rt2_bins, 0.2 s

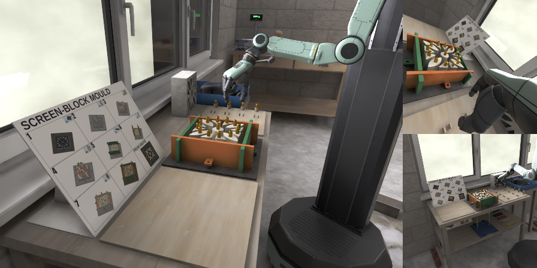R 368 -380 144, 2 1 -100, 96 -26 2, 37, tips 20 17 149, 20 93 150, 8 53 90, -13 48 80. Base. Camera 1216 416 466, -59 -71 -40, -77 63 2

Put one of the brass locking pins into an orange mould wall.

0 89 103 121 128 129 99 201 128 132 128 128 123 128 128 128 128 128 128 128 128 128 128
